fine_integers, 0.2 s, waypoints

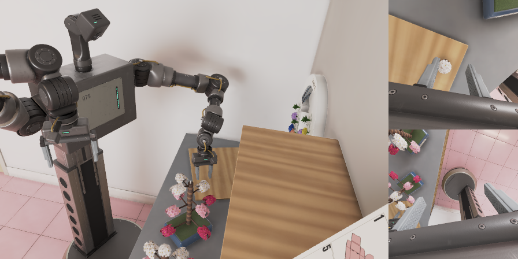R 362 -282 540, 0 0 -100, -60 -80 0, 110. L 440 294 123, 11 -10 -99, -64 -76 1, 50. Base. Camera 1014 -626 1086, -48 69 -54, 80 60 5
36206,-28239,54004,29768,-10018,16,11000,43952,29411,12330,28913,-10556,2107,4963,0,0,0

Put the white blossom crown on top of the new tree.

36229,-28242,54002,29788,-9980,10,11000,42321,32411,8592,30212,-8593,-5,4963,0,1,3
